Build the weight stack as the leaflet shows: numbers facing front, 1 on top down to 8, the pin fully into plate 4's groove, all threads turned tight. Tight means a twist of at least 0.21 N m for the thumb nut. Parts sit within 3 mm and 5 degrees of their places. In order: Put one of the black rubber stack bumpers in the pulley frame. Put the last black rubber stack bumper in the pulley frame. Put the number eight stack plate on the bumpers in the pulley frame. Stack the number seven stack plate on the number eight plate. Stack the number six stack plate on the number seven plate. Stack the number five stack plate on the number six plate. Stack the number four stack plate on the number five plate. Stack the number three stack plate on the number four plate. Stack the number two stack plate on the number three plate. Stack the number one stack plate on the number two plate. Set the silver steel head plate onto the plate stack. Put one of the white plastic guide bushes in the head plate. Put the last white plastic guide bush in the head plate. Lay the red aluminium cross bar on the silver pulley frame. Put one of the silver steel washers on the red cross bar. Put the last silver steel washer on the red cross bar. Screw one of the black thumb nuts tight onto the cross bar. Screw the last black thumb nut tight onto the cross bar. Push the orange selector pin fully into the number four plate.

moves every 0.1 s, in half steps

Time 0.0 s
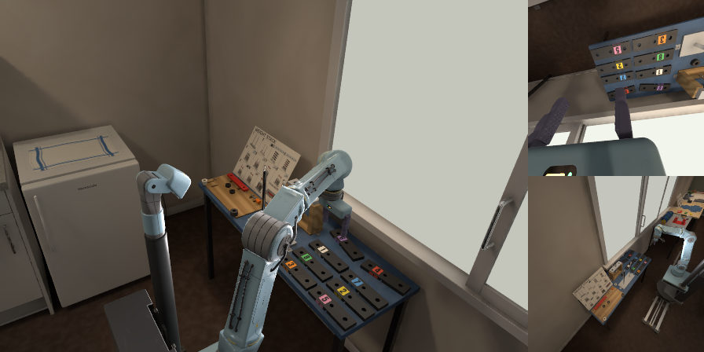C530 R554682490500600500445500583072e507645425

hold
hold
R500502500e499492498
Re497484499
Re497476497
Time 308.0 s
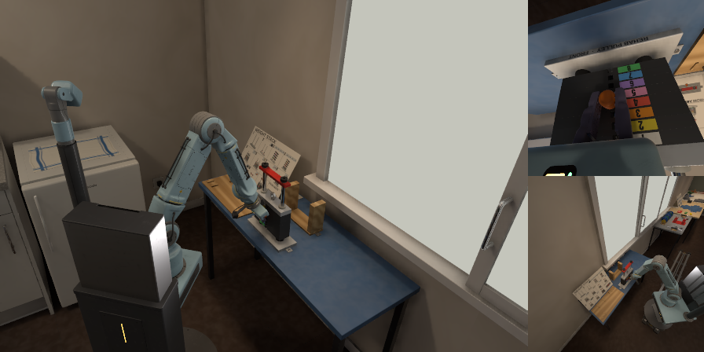C530 R505754591536590524445499583020e454635560

R509496507
R509496505
hold
hold
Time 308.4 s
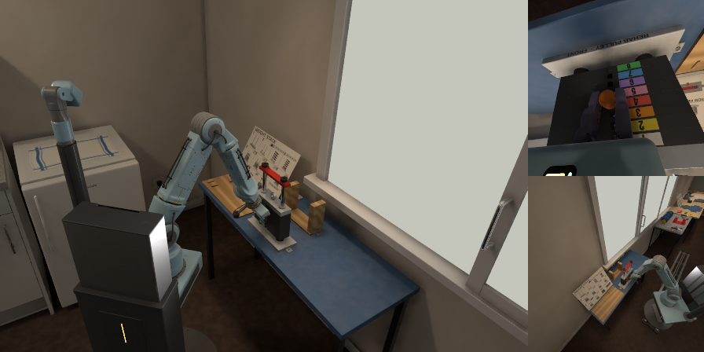C530 R506754592536590524445499583020e455636560

R500498504501500497514
R496498506
hold
R498502501
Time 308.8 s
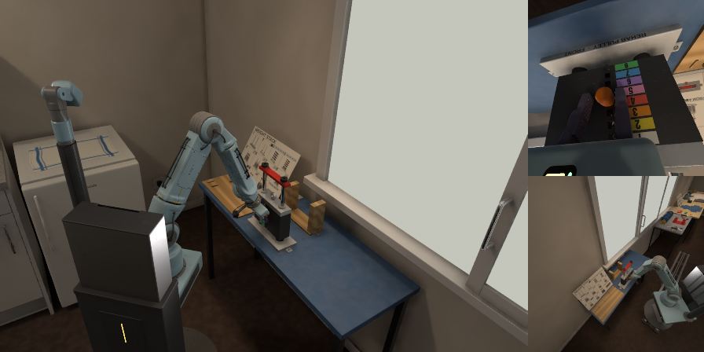C530 R505753592537590525445499583034e454636562

hold
hold
R499500498
hold
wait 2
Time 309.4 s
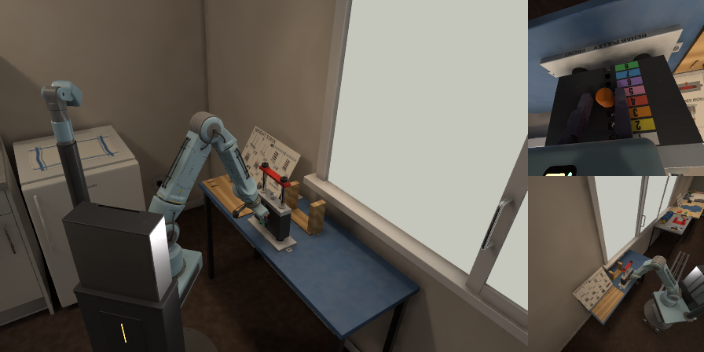C530 R505754592537590525445500583034e454636562

R485492491497500503526
R468482481493500509500
R455474471492500512500
R452472468491500515500
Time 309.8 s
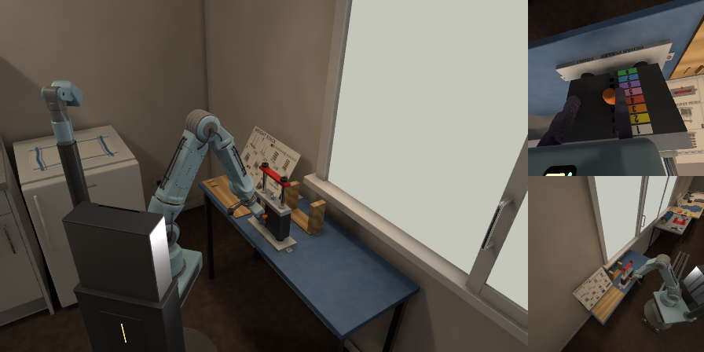C530 R498750588531593520445500584060e451632556

R447470466491500515500
R447470466491500515500
R455476471492498512500
R467482479493500509500
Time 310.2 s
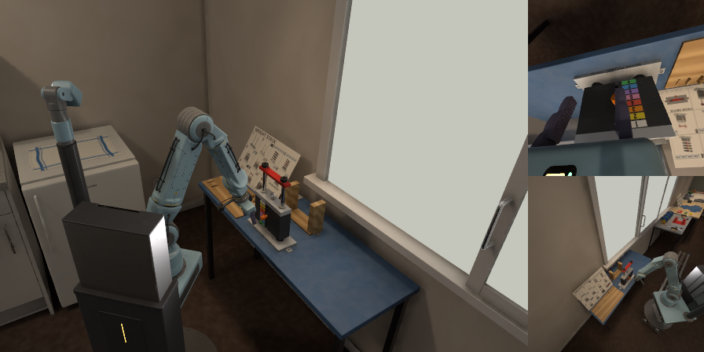C530 R488744581522596515445500583060e447626544

R483490490496500506500
hold
hold
hold
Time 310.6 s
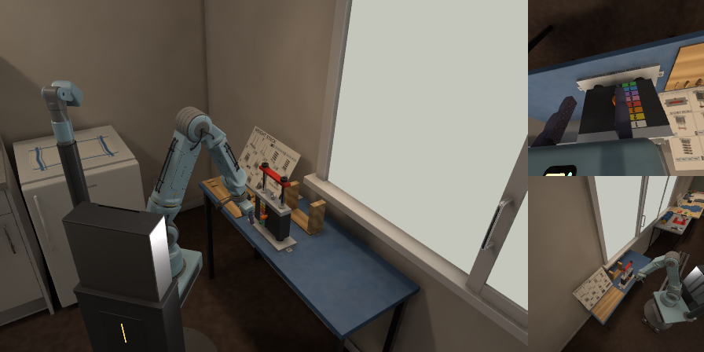C530 R487743580520597513445500583060e446625542

hold
hold
hold
hold
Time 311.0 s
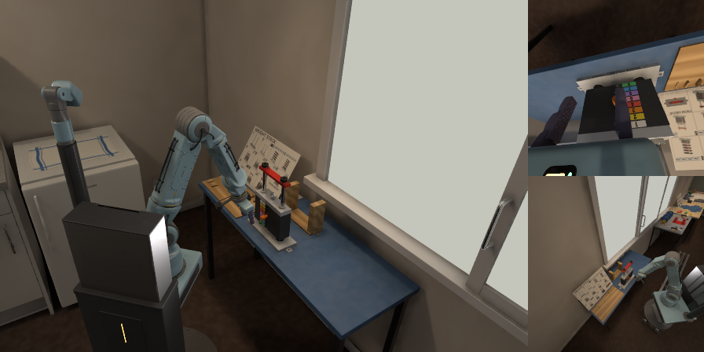C530 R487743580520597513445500583060e446625542

hold
hold
hold
hold
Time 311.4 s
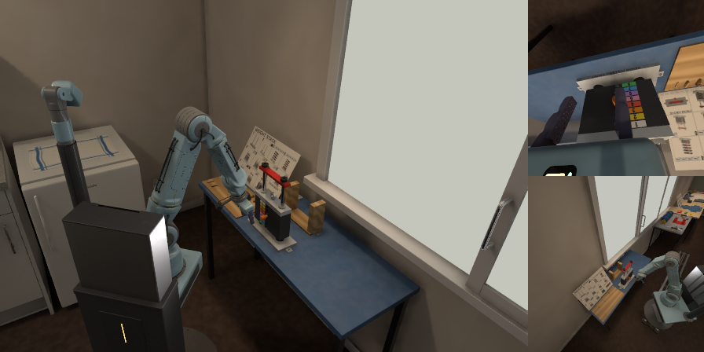C530 R487743580520597513445500583060e446625542

done
